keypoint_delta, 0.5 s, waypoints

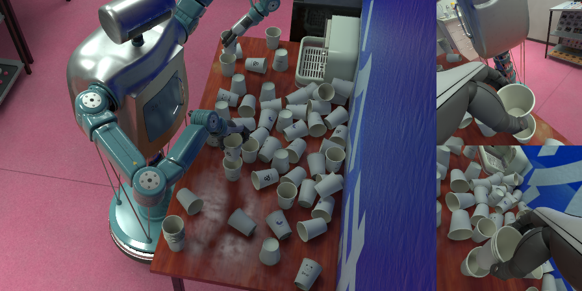R 8 1421 1142, 0 100 0, 86 0 51, 60, tips 16 9 124, 21 84 125, 4 84 125. L 9 1413 1679, -41 86 31, 57 -3 82, 58, tips 15 -10 124, 21 -84 126, 4 -83 126. Base. Camera 1614, -2 78 62, 100 3 0

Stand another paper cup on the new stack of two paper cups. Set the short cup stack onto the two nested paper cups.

R501518500512500508487500493t500503500i500498500m500499500 L496535499488492505493492512t500498500i500501500m500501500 B500500500
